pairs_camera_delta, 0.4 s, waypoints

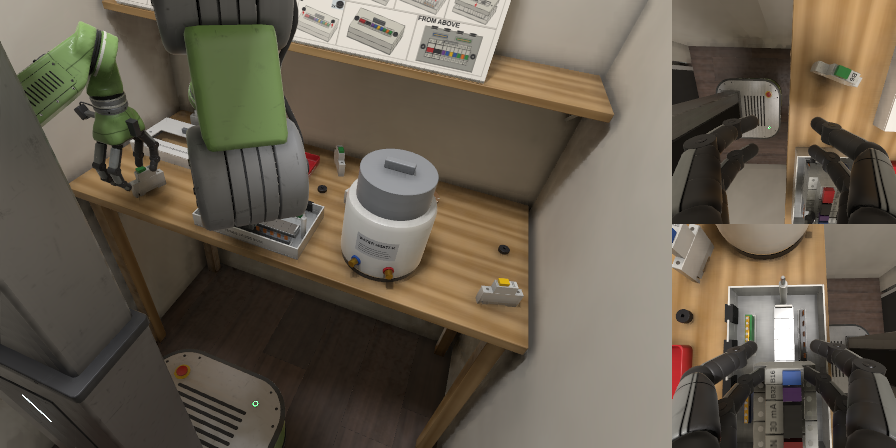R -169 -60 888, 29 79 55, -34 62 -71, 58, tips 19 -37 147, 18 37 146, -18 28 149, -18 -28 149. L -436 -110 834, -8 73 68, 35 -62 71, 58, tips 18 37 146, 18 -36 147, -18 -38 147, -18 38 147. Base. Camera 1442, 8 -73 -68

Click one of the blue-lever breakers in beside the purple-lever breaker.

R: position x=-1 y=+8 z=+7 rotation rx=+0.1 ry=+0.0 rz=+0.0 grip=-1 thumb thumb_x=+0 thumb_y=+0 thumb_z=+0 index index_x=+0 index_y=+0 index_z=+0 middle middle_x=+0 middle_y=-14 middle_z=-3 ring ring_x=+0 ring_y=+14 ring_z=-3 | L: position x=+0 y=+0 z=-1 grip=+1 thumb thumb_x=+0 thumb_y=+0 thumb_z=+0 middle middle_x=+0 middle_y=+0 middle_z=+0 ring ring_x=+0 ring_y=+0 ring_z=+0
